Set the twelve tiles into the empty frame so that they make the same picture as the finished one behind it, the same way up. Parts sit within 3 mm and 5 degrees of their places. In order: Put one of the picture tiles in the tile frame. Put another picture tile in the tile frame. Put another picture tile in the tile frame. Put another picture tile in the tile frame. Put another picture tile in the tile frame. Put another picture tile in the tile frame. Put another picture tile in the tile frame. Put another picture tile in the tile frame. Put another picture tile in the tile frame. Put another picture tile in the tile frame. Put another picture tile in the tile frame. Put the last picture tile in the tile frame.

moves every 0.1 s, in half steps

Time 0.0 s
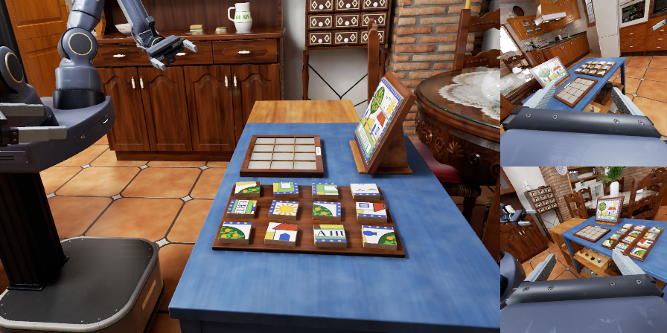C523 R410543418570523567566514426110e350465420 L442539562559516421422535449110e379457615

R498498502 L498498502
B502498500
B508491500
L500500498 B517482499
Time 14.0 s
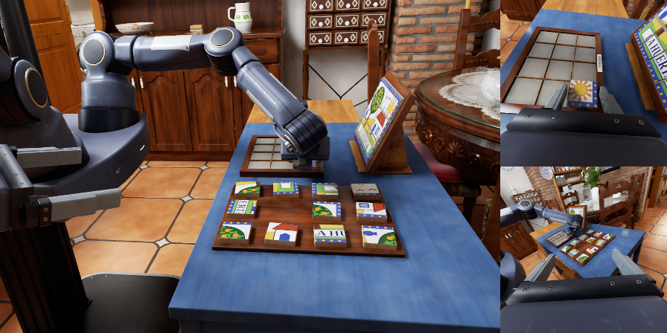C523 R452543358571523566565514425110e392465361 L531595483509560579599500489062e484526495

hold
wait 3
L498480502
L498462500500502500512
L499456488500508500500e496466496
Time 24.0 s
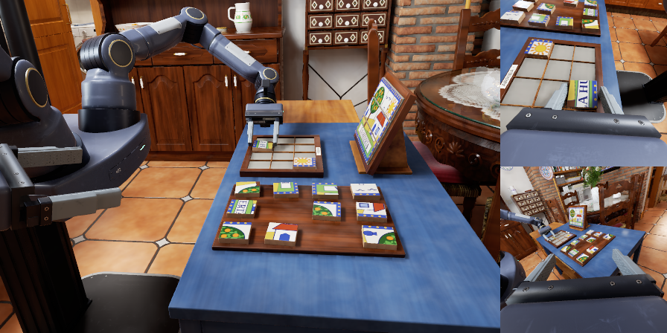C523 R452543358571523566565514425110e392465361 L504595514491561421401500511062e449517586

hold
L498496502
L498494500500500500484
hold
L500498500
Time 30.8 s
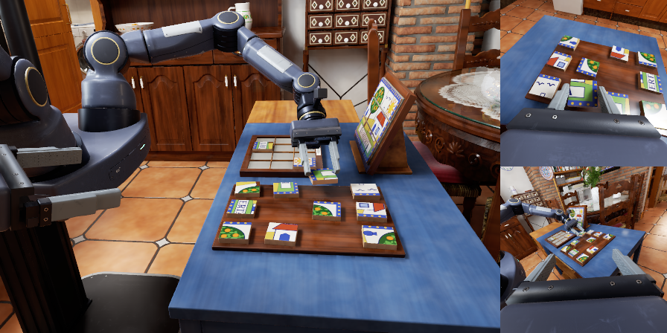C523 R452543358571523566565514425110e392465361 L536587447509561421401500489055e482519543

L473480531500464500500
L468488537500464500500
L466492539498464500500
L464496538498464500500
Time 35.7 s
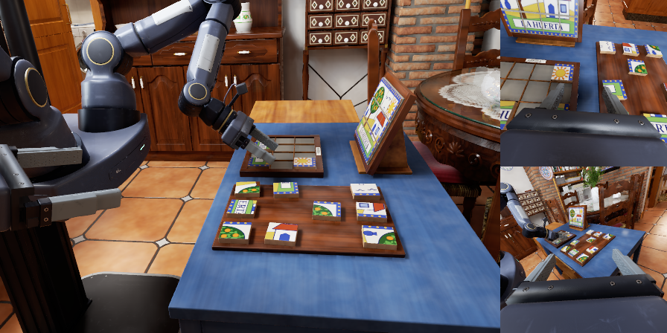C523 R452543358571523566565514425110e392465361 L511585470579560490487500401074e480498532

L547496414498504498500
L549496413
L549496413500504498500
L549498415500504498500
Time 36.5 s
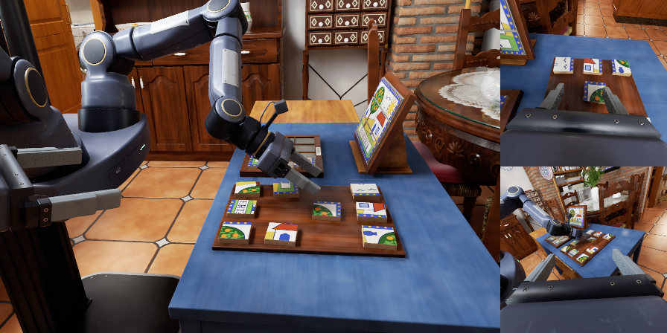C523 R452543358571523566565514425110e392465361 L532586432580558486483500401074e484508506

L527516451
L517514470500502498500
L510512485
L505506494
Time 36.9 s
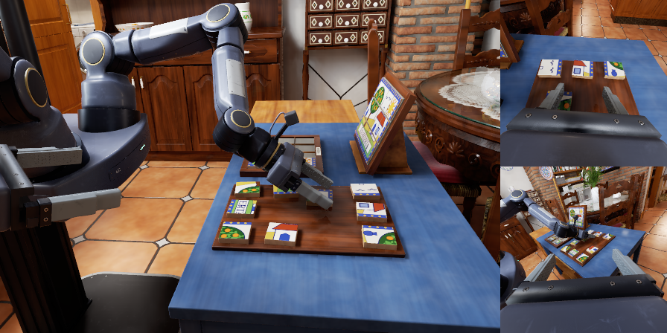C523 R452543358571523566565514425110e392465361 L537590424580558485482500402074e483513499

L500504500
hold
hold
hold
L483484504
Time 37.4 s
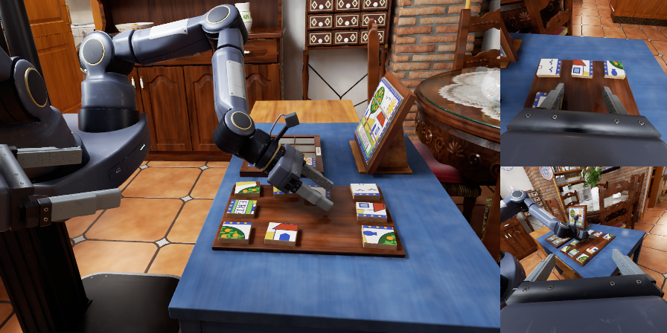C523 R452543358571523566565514425110e392465361 L537590424581557485482500402074e483514498

L467468507500502502500
L449450511499502506500
L438436514501500508500
L436428513501500506500
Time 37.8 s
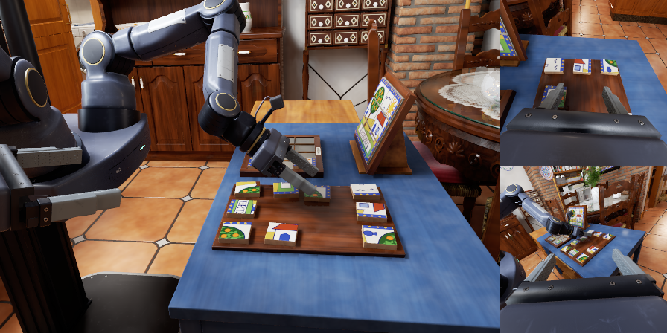C523 R452543358571523566565514425110e392465361 L527581426578560485481500402074e482505502

L438426512501500506500
L451436509501498506500
L465450506501498506500
L481470504
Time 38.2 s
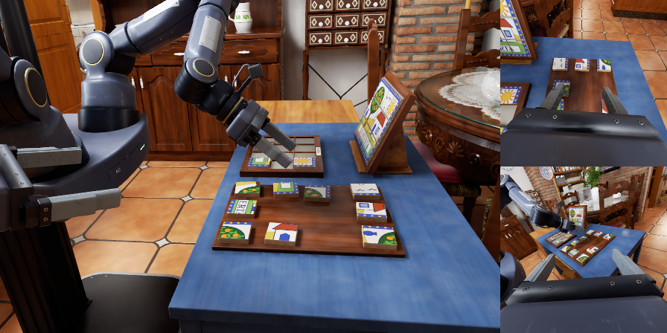C523 R452543358571523566565514425110e392465361 L517568428576564486481500402074e479494505

L492484503
L496492502
L498494502
hold
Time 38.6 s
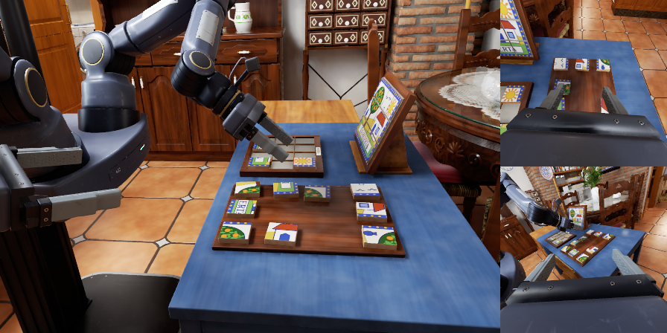C523 R452543358571523566565514425110e392465361 L516566428575564486482500402074e478492506

hold
hold
L513512513
L528528525500500498500
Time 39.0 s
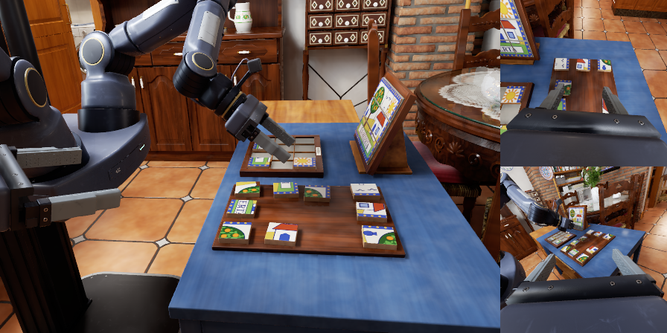C523 R452543358571523566565514425110e392465361 L518567429576564486482500402074e478493506

L542548539
L552562546498498496500
L555570548
L550570545498498496500
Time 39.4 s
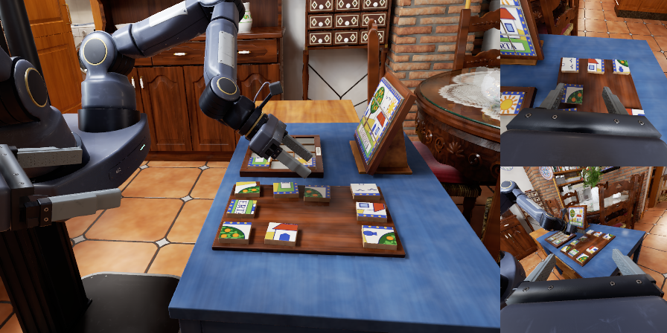C523 R452543358571523566565514425110e392465361 L529581438577562487483500401074e482500511

L540560538
L526546525
L513528513500498498500
L505514507
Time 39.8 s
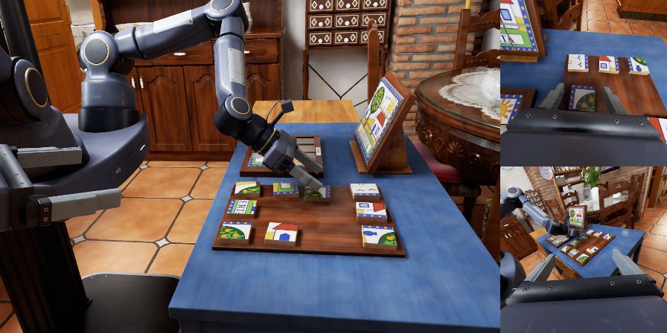C523 R452543358571523566565514425110e392465361 L534590443578561487484500401074e484508514

hold
hold
L498498502
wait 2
L500516502500502500500
L500532502
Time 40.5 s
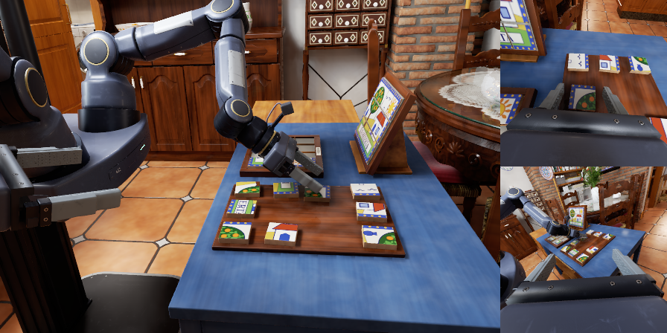C523 R452543358571523566565514425110e392465361 L534592443578561487484500401074e485509513

L498528502
L498514502
hold
L498502502
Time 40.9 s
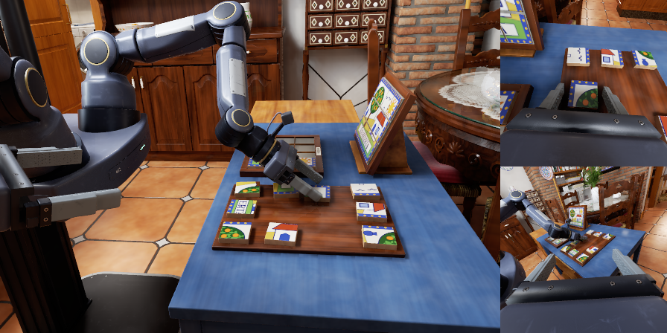C523 R452543358571523566565514425110e392465361 L534596443578561487483500401074e485512513

L498500502498500500472
hold
hold
hold
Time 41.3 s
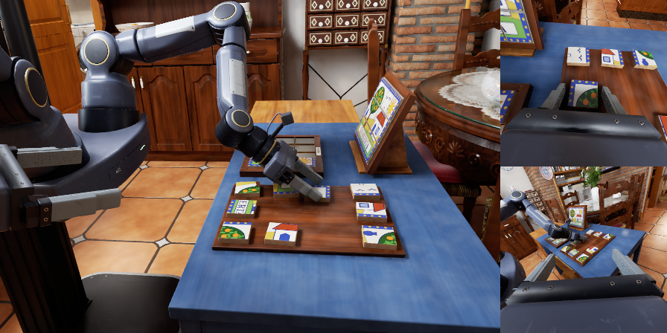C523 R452543358571523566565514425110e392465361 L534596443578561487483500401063e485513513

hold
hold
L500494502
L498478502
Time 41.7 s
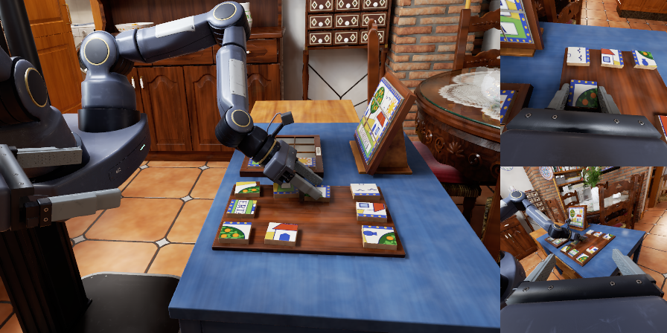C523 R452543358571523566565514425110e392465361 L534596443578561487483500401055e485513513

L498462504
L500456520
L502458542
L501468566500498500500
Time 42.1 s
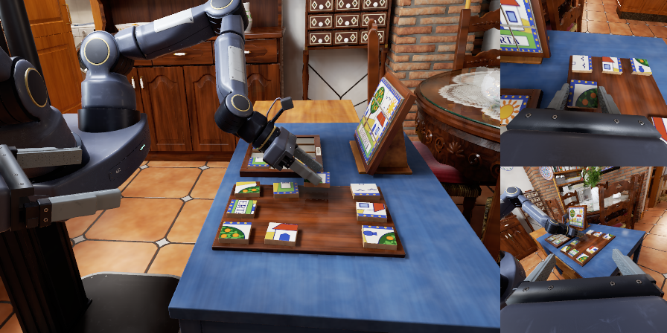C523 R452543358571523566565514425110e392465361 L535588447578561487483500401055e484506518

L501478583
L502488597
L501494605500498500500
L501496607
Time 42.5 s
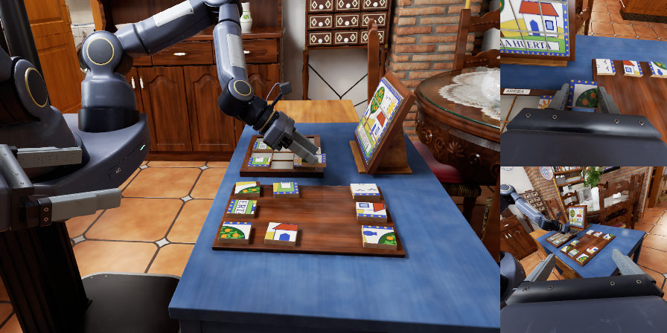C523 R452543358571523566565514425110e392465361 L535585467578561488484500401055e480500534

L501498607500498500500
L501500607500498500500
L501498605500498500500
L503498603500498500500
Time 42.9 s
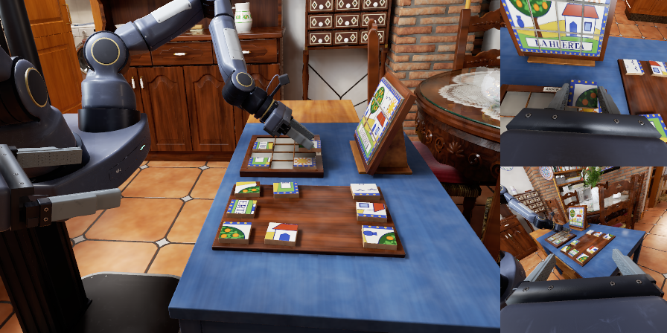C523 R452543358571523566565514425110e392465361 L536585487579561488486500401055e472496551

L503500603500498500500
L501504607500498500500
L501506607
L502510599500498498500
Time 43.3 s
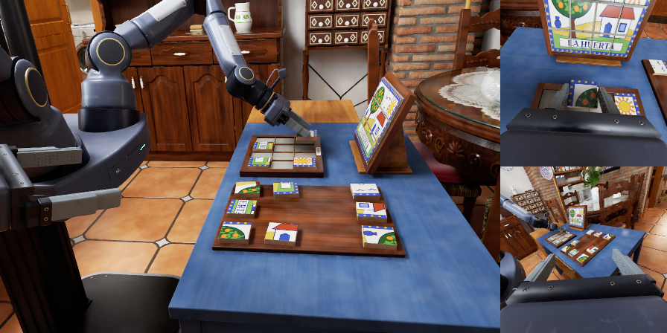C523 R452543358571523566565514425110e392465361 L537586511579561489487500401055e463494565

L501516587500496498500
L500518560
L500518540
L501514524
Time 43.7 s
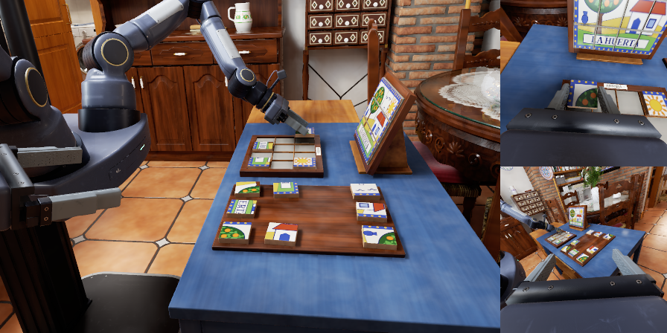C523 R452543358571523566565514425110e392465361 L537590526579560491489500401055e457497573

L499508510
L498504502
hold
hold
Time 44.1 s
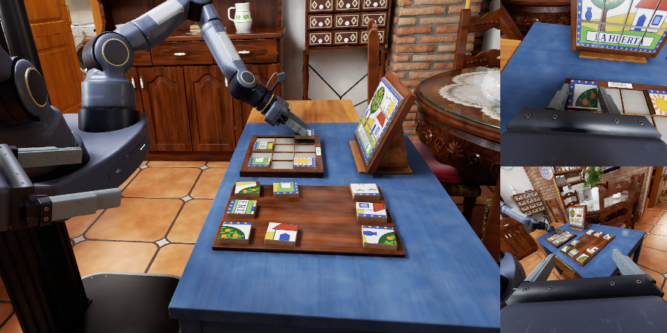C523 R452543358571523566565514425110e392465361 L537591527579560491489500401055e457499574

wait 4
L500498498
hold
L498498500
hold
hold
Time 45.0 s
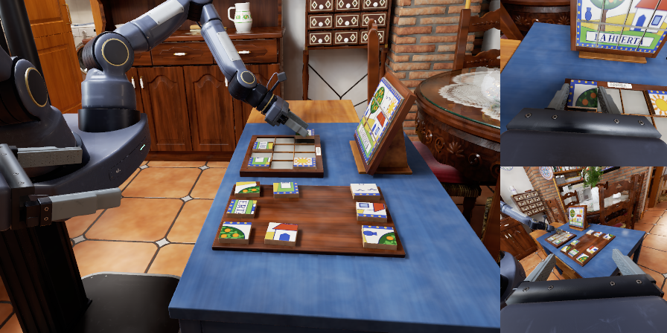C523 R452543358571523566565514425110e392465361 L537591527579560491489500401055e457499574

L498508502
L496516500500498500500
L496518502
L498514500
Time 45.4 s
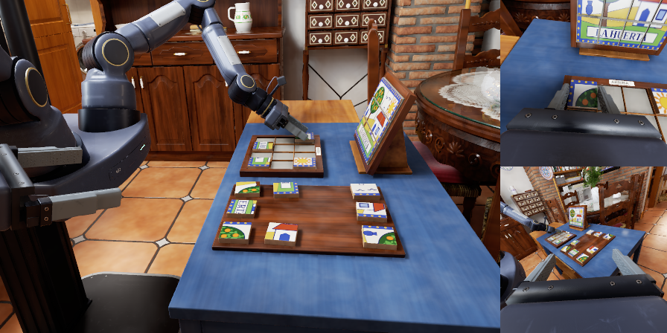C523 R452543358571523566565514425110e392465361 L537594527579560492490500401055e458501574

L500508502
L500504502500500500510
L498502500500500500507
L498500500
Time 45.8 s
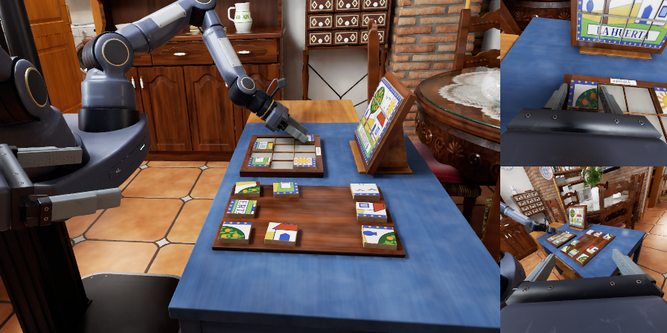C523 R452543358571523566565514425110e392465361 L537595527579560492490500401065e459503575

hold
hold
hold
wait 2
L498480502
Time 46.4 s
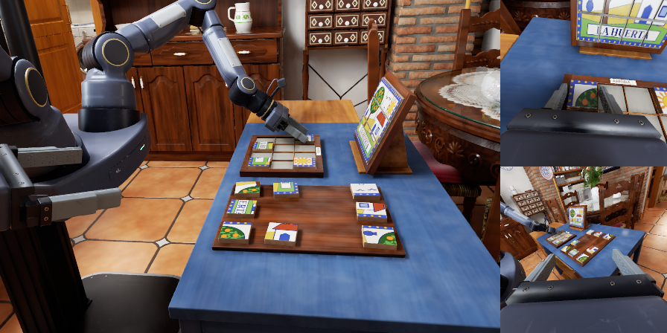C523 R452543358571523566565514425110e392465361 L537595527579560492490500401062e459503575

L496462498500500500512
L492456481
L486462462
L478472441
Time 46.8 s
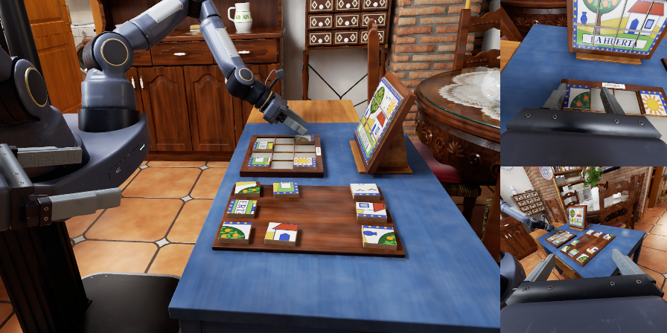C523 R452543358571523566565514425110e392465361 L536588523579561492490500401073e458495572

L470480424
L465488412
L462494404
L462498404
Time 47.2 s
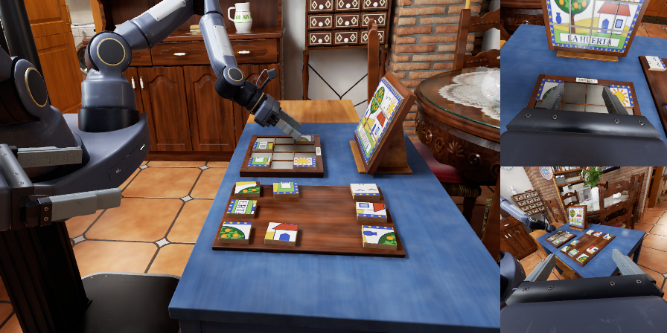C523 R452543358571523566565514425110e392465361 L529585505579561492490500401074e465495563

L462498404
L462498404
L462500404
L462500404
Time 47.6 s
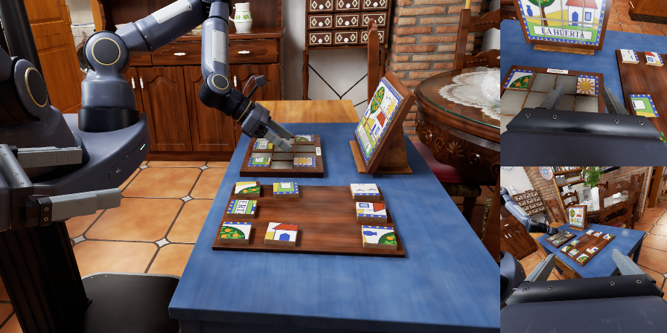C523 R452543358571523566565514425110e392465361 L521585484579561492490500401074e475499549

L462498404
L462498406
L462498406
L462498402
